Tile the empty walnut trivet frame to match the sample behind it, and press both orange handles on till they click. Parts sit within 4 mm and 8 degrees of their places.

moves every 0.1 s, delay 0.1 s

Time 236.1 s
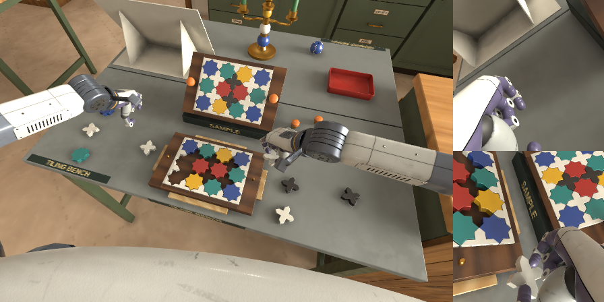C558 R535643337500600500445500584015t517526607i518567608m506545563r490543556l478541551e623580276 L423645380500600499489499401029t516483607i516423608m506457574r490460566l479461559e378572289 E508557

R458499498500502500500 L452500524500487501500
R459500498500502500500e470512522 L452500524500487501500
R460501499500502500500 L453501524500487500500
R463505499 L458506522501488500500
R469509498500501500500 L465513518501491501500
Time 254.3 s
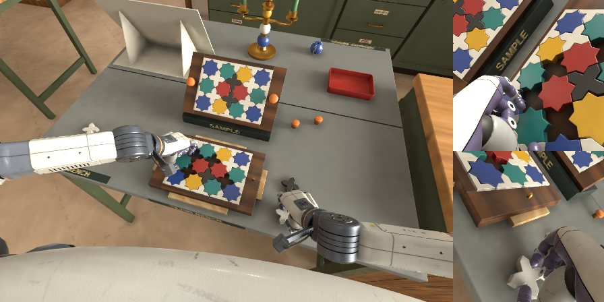C558 R544657297499600500475500597015t517525606i517567607m506543573r490540565l479539558e630590253 L468651339500600500435500424030t516484608i516423608m506456565r490458557l478459552e379578288 E508557

R499490500m500500497r500500497l501501498 L499493501m500500505r500500502l501502503
R496481503500499500500m500500497l500500498 L494488503500501500500r500500502l501501503
R491472507500498500500m500500497r500500497l500500498 L486484507500503500500m500500502r500500502l501501502
R480471513500496500500e490499526 L477486511500504500500r500500502l501500502
R466478518500494500500m500500497r500501497l500501498e479506539 L470492515500505500500m500500501r500500502
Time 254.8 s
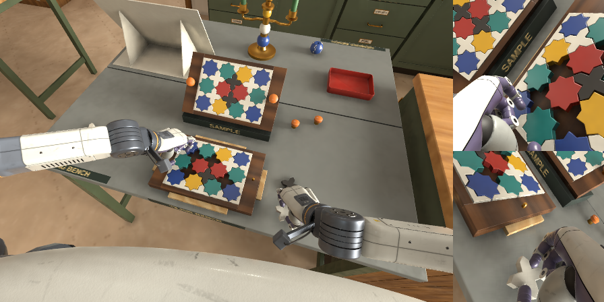C558 R542650298499600500474500597014t517526607i517566608m506544568r491540560l479540554e629588256 L466647340500600500434500425029t516483607i516423608m506456573r490459563l479461557e377575288 E508557

R457489523500492500500e469512544 L466498517500506500500
R454496527500491499500m500500497l500501498e464513543 L465499518500507500500r500500501l500500501
R454499527500491500500m500501498r499501498e462511540 L465500518500507500500
R453499527500491500500e461507538 L465501518500507499500
R456501525501492500500e463505532 L468506515500506499500
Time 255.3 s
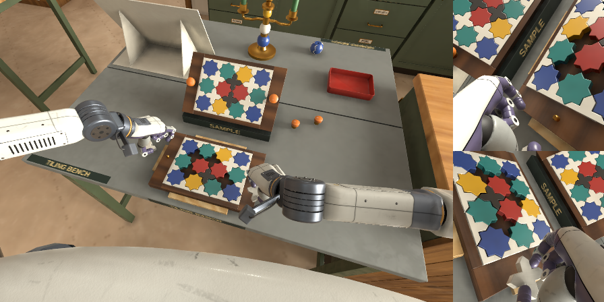C558 R521643310500600500461500592015t517526607i517566608m506544564r490541557l479541551e614593277 L449644349500600500426500433029t516483607i516423608m506456574r490459565l479462559e373566283 E508557

R460504523501493500500e466504525 L473512513500505500500
R469510518500494500500e473505517 L481517509500504501500
R480513511500496501500e483506508 L490516505
R491512505 L496511502500501500500
L499505500
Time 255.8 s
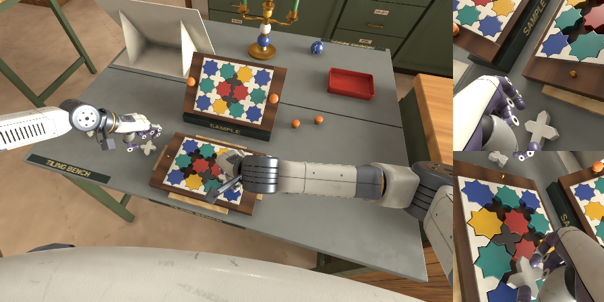C558 R504646321501600499450501587015t517526607i517566608m506545563r490542556l478541551e598595289 L437650354500600500421500439029t516483607i516423608m506456574r490459566l479462559e373566283 E508557

R500501500t501513494i502487495m500501499r500502499l500501500
Rt501509496i502492497l500501499
Rt501508496
L500501500t500495500i500505500
R500500501500499500500i501492496 L501503499
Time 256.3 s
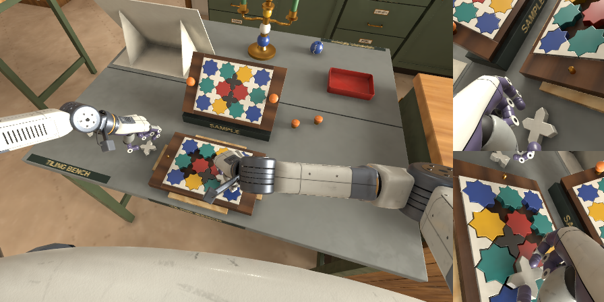C558 R502648322500600500450500586015t517526607i517566608m506545562r490543555l478542550e597596289 L436652355500600500420500439029t516483607i516423608m506456574r490459566l479462559e373566283 E508557

R500501501 L502506498t500496500i500502500
R500503501 L501509499t501497499i501504499m500500499l500499500
R500506500 L500510500t500499500i500501500m500500501
R500507500t500509496i501491496l500500501 L500509500t500499499i501505498m500500499
R500505500 L500506500t500501500i500499500m500500501
